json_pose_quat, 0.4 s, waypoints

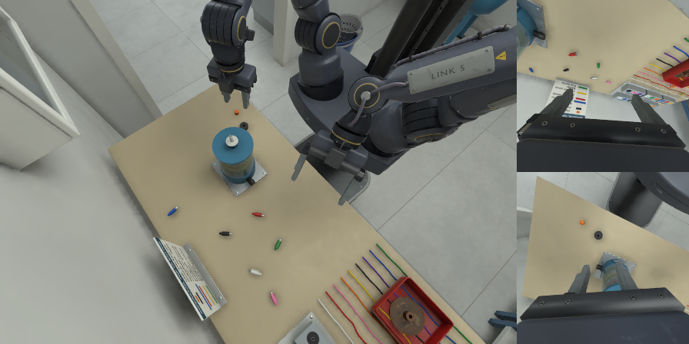R 399 -165 202, 0 0 -100, -48 88 0, 48. L 402 165 206, 60 23 -77, -36 93 -1, 110. Base. Camera 620 238 746, -22 -33 -92, -79 62 -3
{"right": {"position": [0.399, -0.165, 0.202], "rotation": [0.001, -0.248, 0.969, 0.000], "gripper": 0.048}, "left": {"position": [0.402, 0.165, 0.206], "rotation": [0.336, -0.174, 0.924, 0.060], "gripper": 0.110}, "base": [0.000, 0.000, 0.000]}

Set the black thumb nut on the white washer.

{"right": {"position": [0.370, -0.197, 0.048], "rotation": [-0.001, -0.244, 0.970, 0.000]}}
